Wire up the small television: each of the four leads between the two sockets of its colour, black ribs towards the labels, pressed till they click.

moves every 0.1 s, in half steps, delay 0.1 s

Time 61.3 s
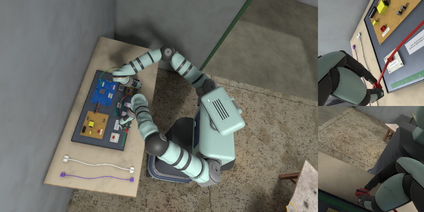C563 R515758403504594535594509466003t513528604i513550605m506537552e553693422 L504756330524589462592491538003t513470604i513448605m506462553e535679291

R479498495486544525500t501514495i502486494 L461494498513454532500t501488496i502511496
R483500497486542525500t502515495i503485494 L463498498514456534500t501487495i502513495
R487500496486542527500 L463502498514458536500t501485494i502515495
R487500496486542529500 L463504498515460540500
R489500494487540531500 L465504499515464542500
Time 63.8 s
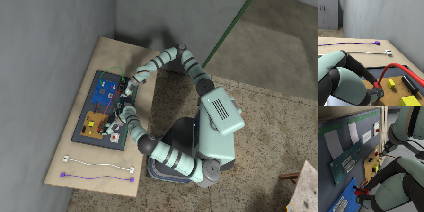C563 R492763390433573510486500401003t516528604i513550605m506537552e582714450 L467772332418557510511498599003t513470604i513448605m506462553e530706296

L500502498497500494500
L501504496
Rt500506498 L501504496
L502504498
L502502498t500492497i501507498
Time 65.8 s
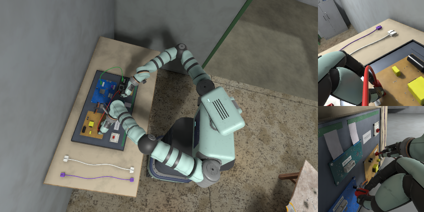C563 R492763390433573510486500401003t514528604i513550605m506537552e582714450 L467774331461592506516500599002t515469603i513448605m506462553e530707297

L504500497500500498500
hold
hold
L504506499490504500500t498488496i502512496
L502510502482508499500t499480492i503520492
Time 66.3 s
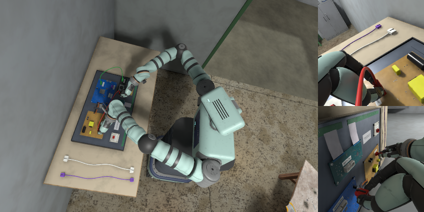C563 R492763390433573510486500401003t514528604i513550605m506537552e582714450 L467774331463593506517500599002t515469603i513448605m506462553e530707298

L502508502486506498500t500478490i504522490
Li504523490
L504506497
hold
Li503524489
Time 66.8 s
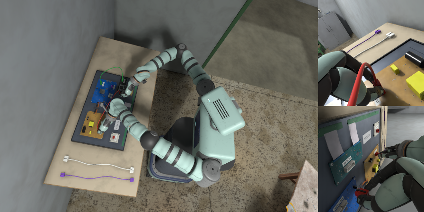C563 R493763390433573510486500401003t514528604i513550605m506537552e581715450 L467774332463593498520510597000t514468603i515448605m506462553e533710302

hold
L504506497
Rt499506499 L502512498496496501500
L502516500492492501500
L504514499
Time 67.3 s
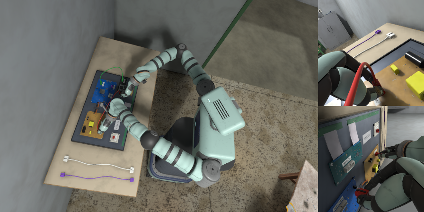C563 R493763390433573510486500401003t514528604i513550605m506537552e581714450 L467774332463593498520510597000t514468603i513448605m506462553e534711304

L504510497498498498500
hold
Lt499481491
L504508497
L502504498
L501500496t499486494i503519493
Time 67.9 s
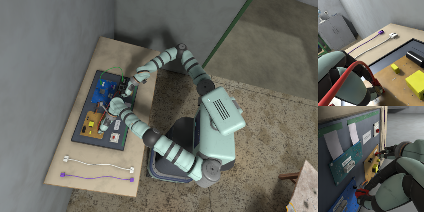C563 R493763390433573510486500401003t513528604i513550605m506537552e581715450 L467775332463593493516514598000t514467603i513447605m506462553e536715307

L501498496t500495498i501507498
L504498497t501500500i500499500
L508494497t501501500i500499500
Rt501507498i501493498 L515488494t500502500i500499500
L526474486502502500500t500502500i500499500
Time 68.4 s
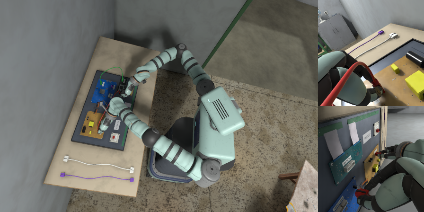C563 R492763390433573510486500401003t513528604i513550605m506537552e581714450 L467775332463593493516514598003t514469603i513445605m506462553e535714307

R503496493 L537460478502506500500t500504500i500497500
R503498471 L539452463506514499500t499506501m500500502
R501500445e469510483 L534448450510522498500t499507501i500499500m500501505
R498500413e451522469 L520444434514530496500t499506501m500502506e481428380
R496500389498502500500e438538455 L508442424514536496500m500501506
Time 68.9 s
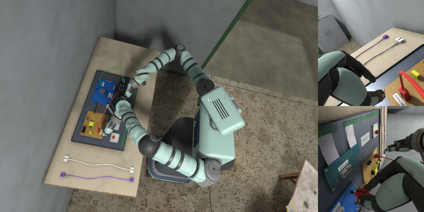C563 R492763384433573510486500401003t513528604i513550605m506537552e578715449 L475765325463593501527510596010t513475604i513442605m506462555e529693289

R494500377e433544446 L500446425512536496500m500501503
R496498375498502502500t501508498i501492498e431544434 L494452436510530496500t500502501m500500502
R499500379498502502500t501507498i501493498e433542426 L492460449504520497500m499500502
R497502381496502503500t501509497i501491497e438548417 L492462461500510498500t500501500
R497506383t501510497i502489496e445554410 L494474477500504500500
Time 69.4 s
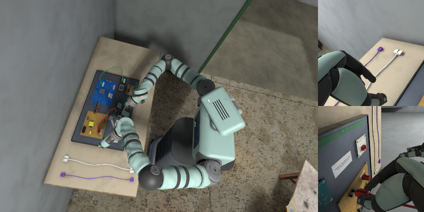C563 R491764352433573510484499401003t514528604i513550605m506537552e560726433 L475752308468593520554500584014t513479605i513442605m506464561e530680259

R498510389t501512496i502488495e453542408 L498488490
R497516407t501514495i502486494e467530420 L501494496
R499522429t502515495i503485494e480526438 L502496498
R502524461t502516494e492522463
R504522485i503485494e502518486
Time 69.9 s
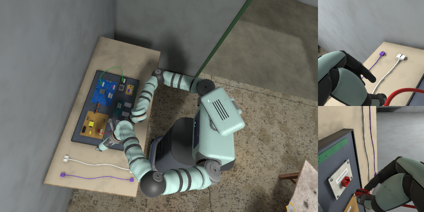C563 R489768324433573510483498401002t514528604i513549605m506537552e549736411 L474749305469593521555500583014t513480604i513442605m505464562e531678255

R502512498498500500500t501511496i501490496
R502502502t500506498i499494498
hold
hold
Ri501493498
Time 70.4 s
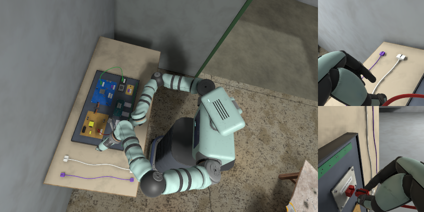C563 R489772322432573509483497401003t514528604i513550605m506537552e549739409 L474749305469593521555500584014t513480604i513442605m505464562e531678255

hold
R502496502 L502496502
R503498504 L504496501
hold
hold
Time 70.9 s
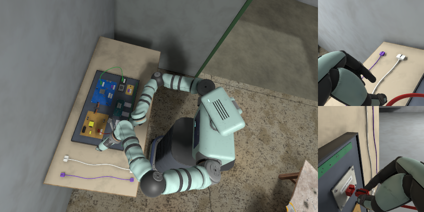C563 R489772323432573509483497401003t514528604i513550605m506537552e550739409 L474748305469593521555500584014t513480604i513442605m505464562e531678255

R502496500
hold
R502496500502496498500
R504498499505490493500 L502498502
R504500499505488491500
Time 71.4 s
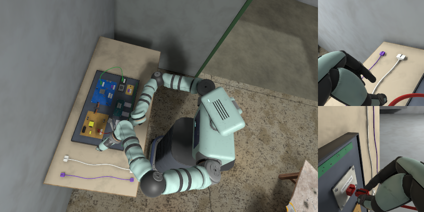C563 R489772323433574508485498401003t514528604i513550605m506537552e549738409 L474748305469593521555500584014t513480604i513442605m505464562e531678255

R502502500
R502506500 L502496500
R502506500
R502504502
Rt501508498i502491497
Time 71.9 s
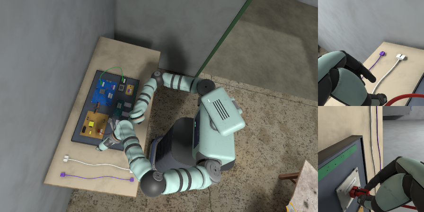C563 R490773323435576507490500401003t513528604i513550605m506537552e549737409 L474748305469593521555500584014t513480604i513442605m505464562e531678255

R502500500502500500500t502510497i502489496
R500500500t502511496i502487495
Rt502513496i502486495
Rt502514495i503486494
R502500502500500498500t502515495i503485494
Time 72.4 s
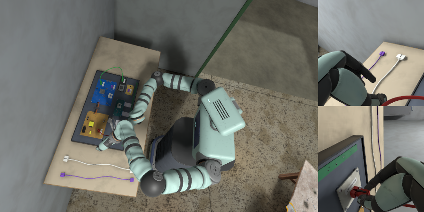C563 R490773322435576507490501401002t513528604i513550605m506537552e549737409 L474749305469593521555500584014t513480604i513442605m505464562e531678255

R500498502498502486500t502513496i502486495
R498498502497504470500i501487495
R496498501496504462500t502512496i501488495e483472482
R496498501496504460500i502488496
R498498500494504461500t502511497i502489496
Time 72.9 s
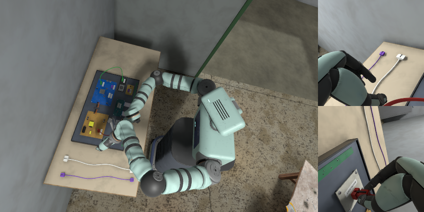C563 R489773323454588506487501401002t513528604i513549604m506537552e547733407 L474749305469593521555500584014t513480604i513442605m505464562e531678255

R498498500494504461500
R498498500494504461500
R500500502494504462500t501512496i502490496
R502500500496502474500
hold
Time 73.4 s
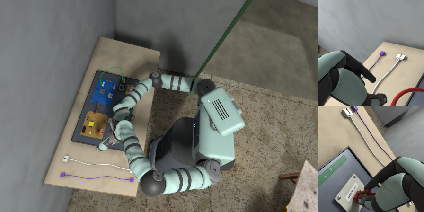C563 R489773323487599502484500401002t512529604i513550605m506537552e544730401 L474749305469593521555500584014t513480604i513442605m505464562e531678255

hold
hold
hold
R504504501496506501500t503513496i502487496
R504508501492512501500t504518493i503483493
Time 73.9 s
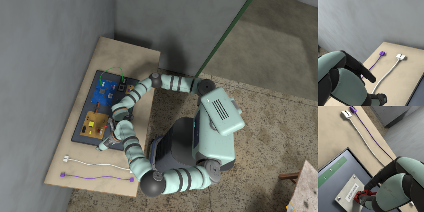C563 R489774323489599501483500401002t511529604i514550605m506537552e543729400 L474748305469593521555500583014t513480604i513442605m505464562e531678255

R505510503492512501500i503482493
R503512504492510501500t504518493
R502512502494506501500
hold
hold
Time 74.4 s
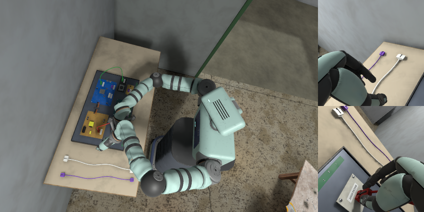C563 R489774323487599496475492403001t510530603i517550605m506537552e545733403 L474748305469593521555500584014t513480604i513442605m505464562e531678255

R502514500500516498500
R502516498498530498500
R502516498498522498500
R502516500
hold
